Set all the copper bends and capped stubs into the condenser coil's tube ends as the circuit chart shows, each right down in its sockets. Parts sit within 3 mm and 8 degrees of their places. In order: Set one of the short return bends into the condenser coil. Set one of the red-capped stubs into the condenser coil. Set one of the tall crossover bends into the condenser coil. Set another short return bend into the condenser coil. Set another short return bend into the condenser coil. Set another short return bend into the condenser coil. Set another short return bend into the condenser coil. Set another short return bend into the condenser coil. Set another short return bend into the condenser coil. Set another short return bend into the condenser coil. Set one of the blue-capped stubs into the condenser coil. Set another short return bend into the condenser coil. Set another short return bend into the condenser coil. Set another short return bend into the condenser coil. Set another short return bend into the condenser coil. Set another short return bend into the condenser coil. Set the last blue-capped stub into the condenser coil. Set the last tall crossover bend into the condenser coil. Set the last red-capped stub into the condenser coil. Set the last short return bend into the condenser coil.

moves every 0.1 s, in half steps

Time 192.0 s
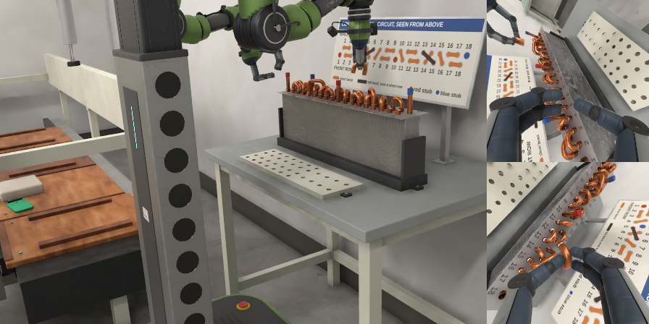C517 R580549626513580559515439578007t500487645i512512647m488511647e509518556 L523560678565560454438577513014t500516629i512485631m488485631e441515636

R556490469493550487500 L471502549534530504500
R552492468492550486500 L469502548534532507500
R549494462492550486500 L467500550532532508500
R545496461493550487500 L463500551532532511500
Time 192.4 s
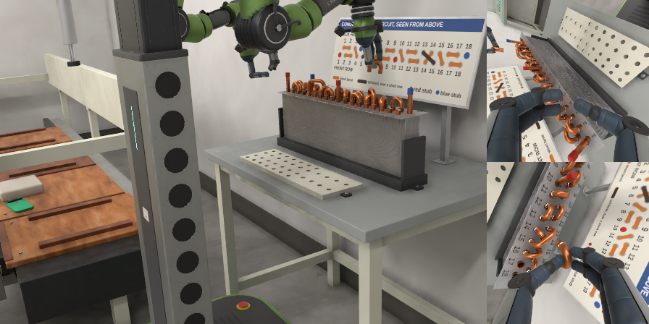C517 R590548620536580548533441574007t500487645i512512647m488511647e509518557 L518561687555571456440570539014t500516629i512485631m488485631e443515637

R541500456492550488500 L461498552532532511500
R537504452492550488500 L459498552531532512500
R532512449490550490500 L457498554531532515500
R525520444490550493500 L453496555528532518500
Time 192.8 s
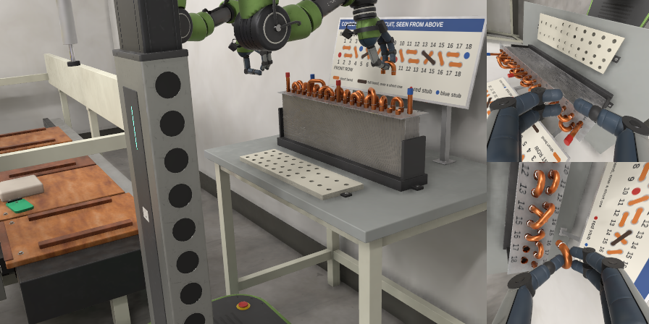C517 R596549612551579533549442565007t500487645i512512647m488511647e509518556 L512561695543581460445558560014t500516629i512485631m488485631e445516639

R515536440487550495500 L451496556528530521500
R501556434486548499500 L448494556526530522500
R491574437487542501500 L449494553526530522500
R485586451492532500500 L449494553525530524500
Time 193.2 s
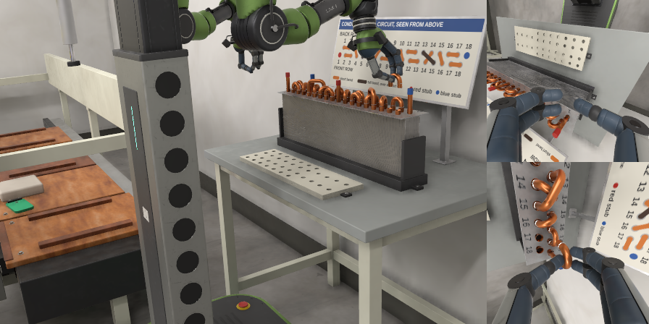C517 R597558602558581514563445555007t500487645i512512647m488511647e507518555 L504561704527590467451543576014t500516629i512485631m488485631e447516641

R486582467496520498500 L453496546520526522500
R489570483 L463502537516520518500
R493550493500504500500 L474506525511512512500
hold
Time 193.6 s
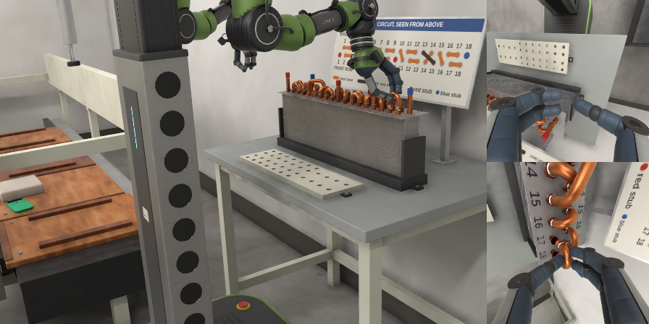C517 R596568600559580509566446552007t500487645i512512647m488511647e504517553 L499561710516595472455533583014t500516629i512485631m488485631e448517642

hold
R499502499
hold
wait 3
Lt500507507i500493506m500493506
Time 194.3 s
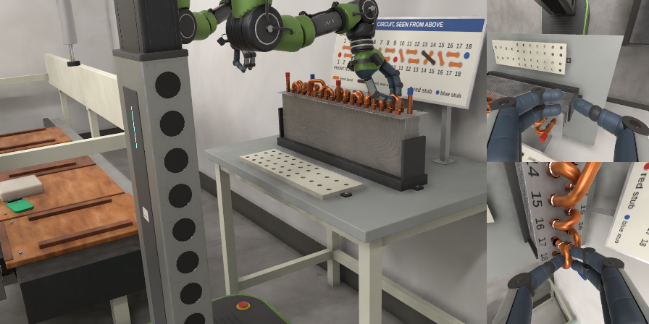C517 R595570600558581509567446551007t500487645i512512647m488511647e504517553 L498561711515595473456531584014t500516629i512485631m488485631e448516642

Lt500526517i500475516m500475516
Lt500545517i500460517m500460517
Lt500546508i500455509m500455509
hold
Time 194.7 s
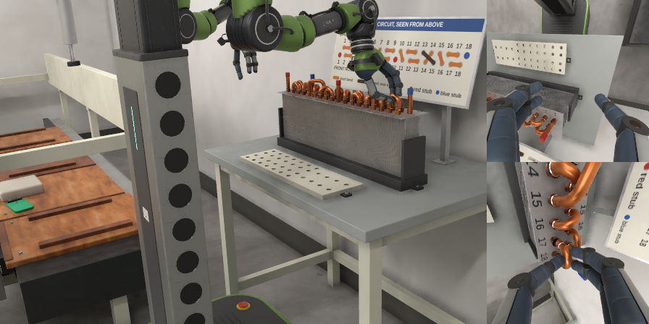C517 R596570600558581509567446551007t500487645i512512647m488511647e505517553 L498561711515595473456531584095t500558648i512446649m488446649e448516642

Lt500517497i500480497m500480497
Lm500490498
Li500495499
Lt500496500i500504500m500504500
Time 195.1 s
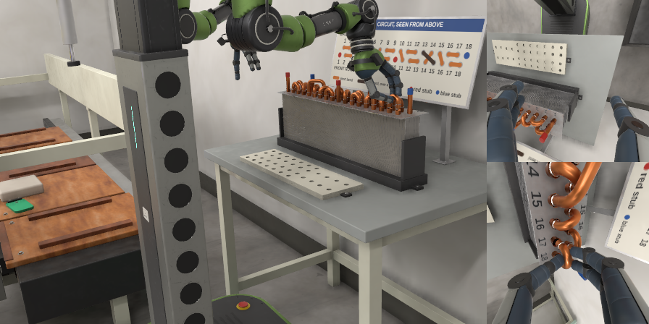C517 R596570600558581509567446551007t500487645i512512647m488511647e505517553 L498561711515595473456531584126t500575645i512427646m488426647e448516642

R499500499497500503500 Lt500487500i500512500m500512500
R499500499494500505500 Li500512500m500512500
R499504499494500505500 Lt500489500i500511500m500510500
R499508499 Lt500489500i500511500m500511500
